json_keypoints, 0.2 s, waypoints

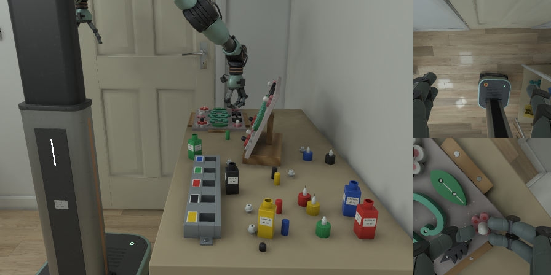R 334 -565 25, 0 0 -100, 81 -58 0, 15, tips 0 -17 130, 12 15 130, -12 15 130. L 578 186 286, 0 0 -100, 0 -100 0, 126, tips 0 75 145, 12 -74 147, -12 -74 147. Base. Camera -1175 -600 420, 94 10 -33, 10 -99 0
{"right": {"points": [334.5, -564.7, 144.8, 319.8, -554.3, 24.8, 348.5, -575.1, 24.8], "thumb": [0.0, -17.3, 129.8], "index": [11.5, 15.0, 129.8], "middle": [-11.5, 15.4, 130.1]}, "left": {"points": [578.5, 185.7, 406.5, 578.2, 112.8, 286.4, 578.2, 258.9, 286.6], "thumb": [0.0, 75.1, 145.4], "index": [11.5, -74.1, 146.5], "middle": [-11.5, -74.1, 146.5]}, "base": [0.0, 0.0, 0.000]}

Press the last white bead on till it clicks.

{"right": {"points": [334.3, -564.7, 145.3, 319.0, -553.9, 25.4, 349.1, -575.6, 25.3], "thumb": [0.0, -17.7, 129.8], "index": [11.5, 16.6, 130.4], "middle": [-11.5, 17.0, 130.6]}, "left": {"points": [578.2, 186.2, 406.5, 578.0, 113.3, 286.4, 578.0, 259.4, 286.6]}}
